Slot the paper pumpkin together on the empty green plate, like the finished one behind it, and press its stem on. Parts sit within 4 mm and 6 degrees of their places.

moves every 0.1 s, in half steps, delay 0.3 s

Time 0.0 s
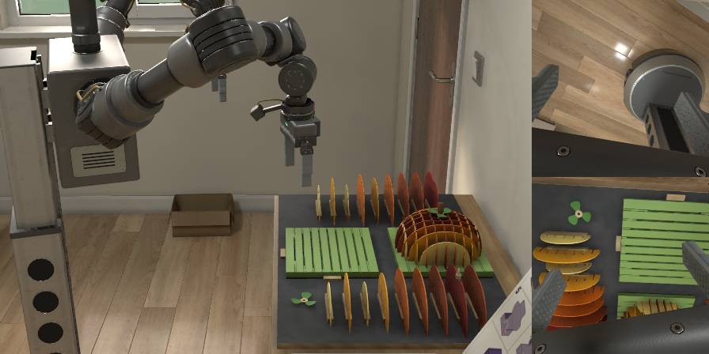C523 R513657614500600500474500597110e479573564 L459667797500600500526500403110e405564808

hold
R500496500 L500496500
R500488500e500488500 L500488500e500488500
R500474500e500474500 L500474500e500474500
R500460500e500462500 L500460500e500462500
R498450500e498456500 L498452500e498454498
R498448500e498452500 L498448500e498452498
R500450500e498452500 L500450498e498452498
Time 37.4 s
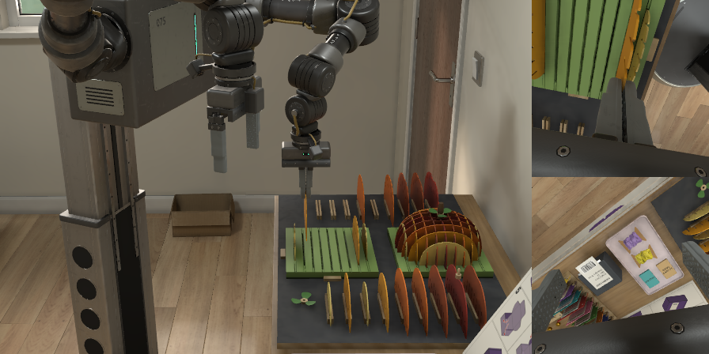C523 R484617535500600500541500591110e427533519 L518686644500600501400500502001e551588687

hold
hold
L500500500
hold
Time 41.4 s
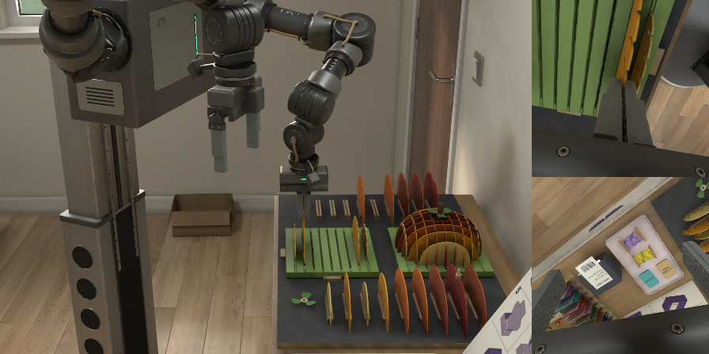C523 R484617535500600500541500591110e427533519 L517698643500600505400500502001e548599682

L500522500
hold
hold
hold
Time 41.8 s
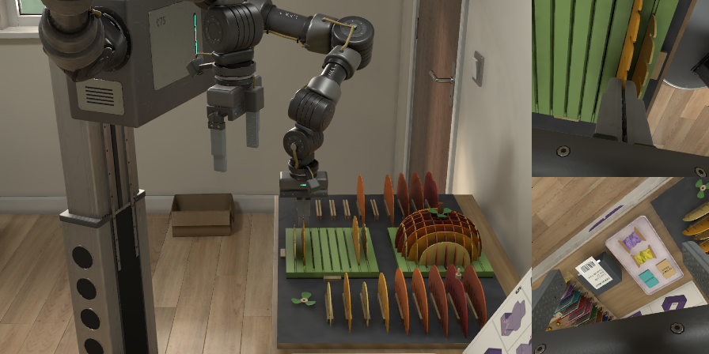C523 R484617536500600500541500591110e427533519 L517702643500600505400500502001e548601682

hold
L500502500500500500512
hold
hold
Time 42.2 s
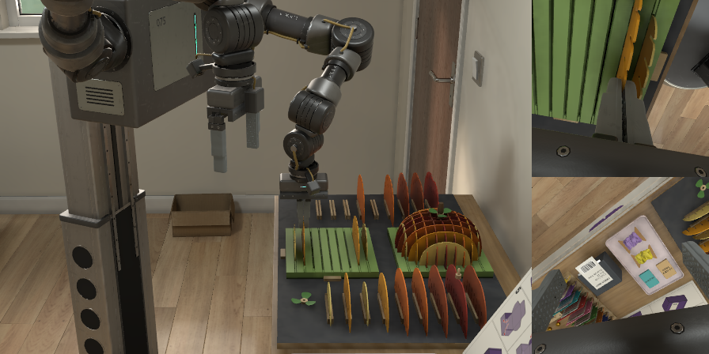C523 R484617536500600500541500591110e427533519 L517703643500600505400500502001e547602682

hold
L500490500
L500476500
L507454507
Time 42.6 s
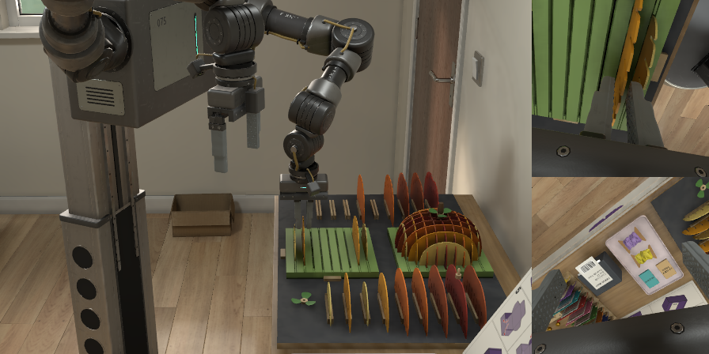C523 R485617535500600500541500591110e427533519 L517703643500600505400500502013e547602681

L515432522
L532434547498500500513
L547458573e531456591
L559486590498500502500e527472608
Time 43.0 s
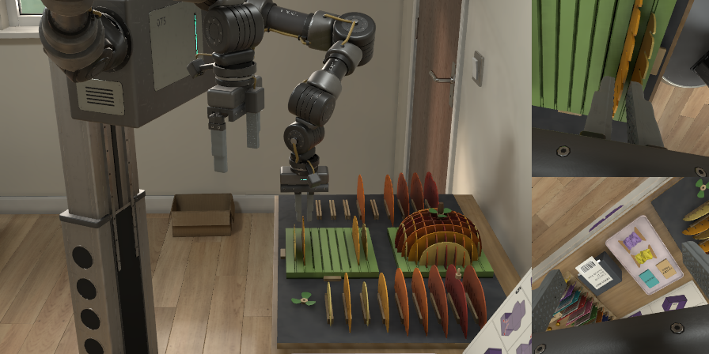C523 R484617535500600500541500591110e427533519 L518696644500600505400500502013e548599682

L564498595
L564500593498500500500
L562500593
L561500591498500500500
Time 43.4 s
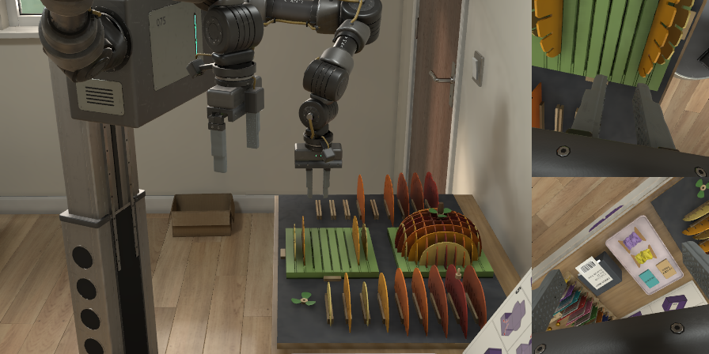C523 R484617536500600500541500591110e427533519 L528689658500600503400500502026e554590699

L562500593
L564500593498500500500e484484605
L564500595
L563500591498500498500
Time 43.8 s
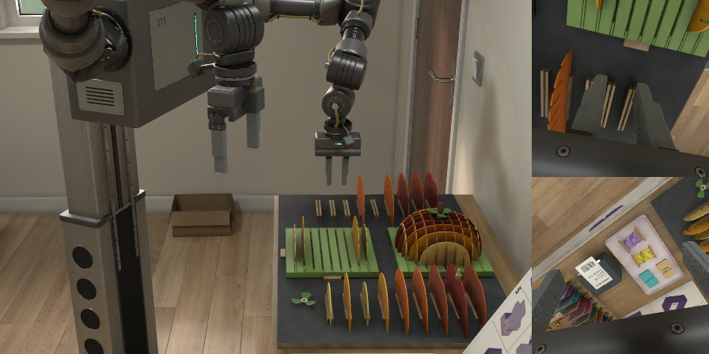C523 R484617535500600500541500591110e427533519 L541689677500600502400500502026e555588723

L559504590
L547512569
L527524539
L510526515500500500500
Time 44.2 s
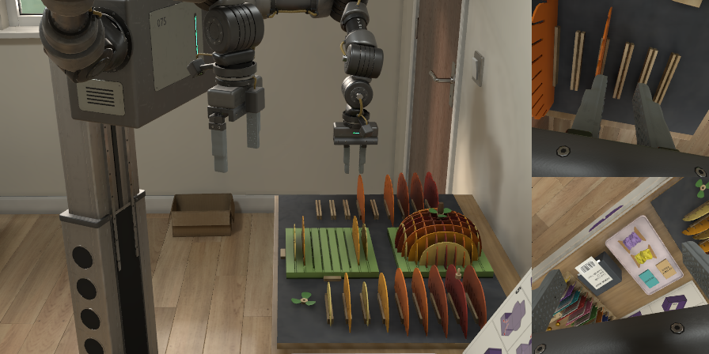C523 R485617536500600500541500591110e427533519 L554689696500600501400500502026e551586744

hold
hold
hold
L498500500
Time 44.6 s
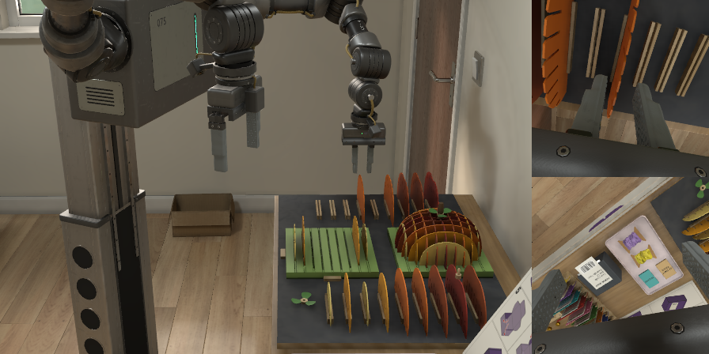C523 R485617536500600500541500591110e427533519 L559693704500600500400500502026e548588752

L500504500500500500490
L500516500
L500530500e503510492
L498538500
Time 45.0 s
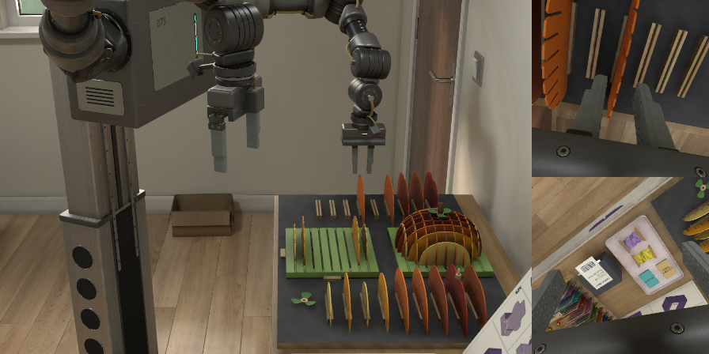C523 R484617536500600500541500591110e427533519 L559693704500600500400500502026e548588752

L500536498
L500524500
hold
hold
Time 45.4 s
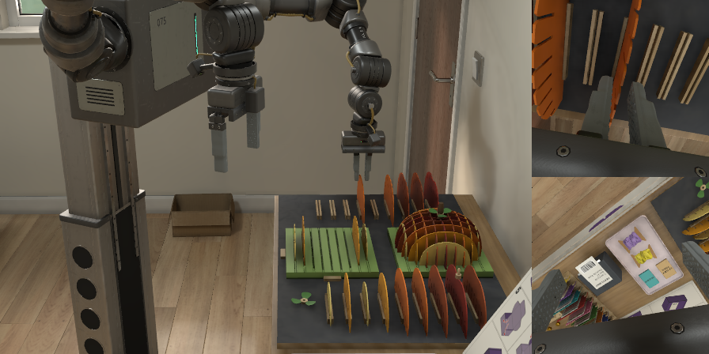C523 R485617536500600500541500591110e427533519 L559699704500600500400500502016e549590750

L500498500500500500484
hold
hold
hold
hold
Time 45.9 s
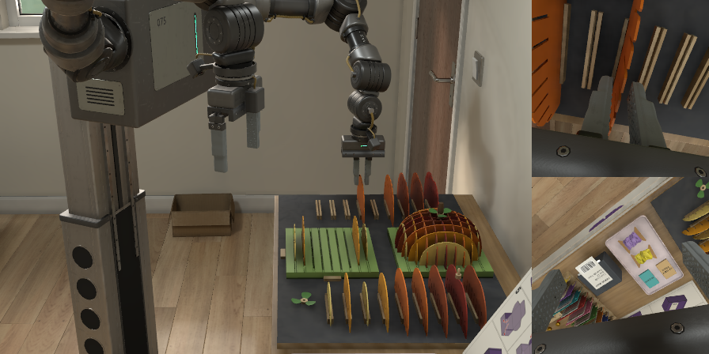C523 R484617536500600500541500591110e427533519 L559701704500600500400500502016e549592749

hold
L500486500
L498468498
L497438494
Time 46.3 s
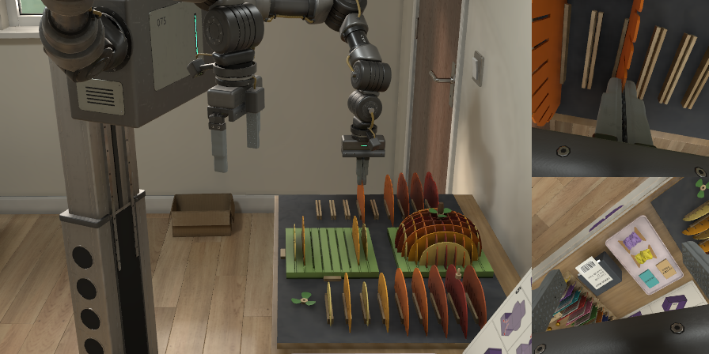C523 R485617536500600500541500591110e427533519 L559701704500600500400500502001e549592749

L496418486
L492408469
L486414449500500500500e511446473
L483432427e519454443
